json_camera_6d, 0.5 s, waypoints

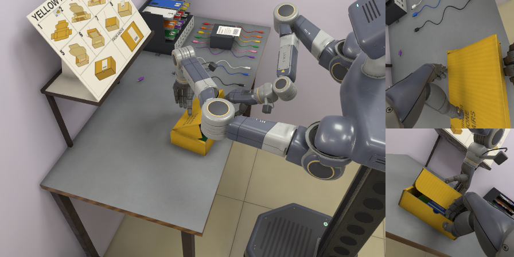R 134 -52 1300, -36 62 70, -87 -48 -2, 16, tips 15 31 125, 21 62 126, 4 63 126, -12 63 121, -28 65 109. L -16 -77 1329, 3 95 30, 7 30 -95, 96, tips 15 8 124, 22 -111 121, 4 -102 125, -12 -102 121, -27 -101 104. Base. Camera 1005, -2 -69 -73
{"right": {"position": [0.134, -0.052, 1.300], "rotation": [-0.324, 0.618, -0.716, -0.875, -0.484, -0.021], "gripper": 0.016, "thumb": [0.015, 0.031, 0.125], "index": [0.021, 0.062, 0.126], "middle": [0.004, 0.063, 0.126], "ring": [-0.012, 0.063, 0.121], "little": [-0.028, 0.065, 0.109]}, "left": {"position": [-0.016, -0.077, 1.329], "rotation": [0.997, -0.052, 0.057, 0.070, 0.301, -0.951], "gripper": 0.096, "thumb": [0.015, 0.008, 0.124], "index": [0.022, -0.111, 0.121], "middle": [0.004, -0.102, 0.125], "ring": [-0.012, -0.102, 0.121], "little": [-0.027, -0.101, 0.104]}, "base": [0.000, 0.000, 0.000]}

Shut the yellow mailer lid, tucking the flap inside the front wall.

{"right": {"position": [0.124, -0.054, 1.307], "rotation": [-0.324, 0.620, -0.715, -0.871, -0.490, -0.030], "gripper": 0.018, "thumb": [0.015, 0.031, 0.125], "index": [0.021, 0.062, 0.126], "middle": [0.004, 0.066, 0.127], "ring": [-0.013, 0.063, 0.122], "little": [-0.028, 0.066, 0.109]}, "left": {"position": [-0.006, -0.081, 1.328], "rotation": [0.954, -0.207, 0.218, 0.261, 0.215, -0.941], "gripper": 0.095, "thumb": [0.016, 0.008, 0.124], "index": [0.022, -0.103, 0.125], "middle": [0.004, -0.102, 0.125], "ring": [-0.012, -0.102, 0.122], "little": [-0.028, -0.102, 0.103]}, "base": [0.000, 0.000, 0.000]}
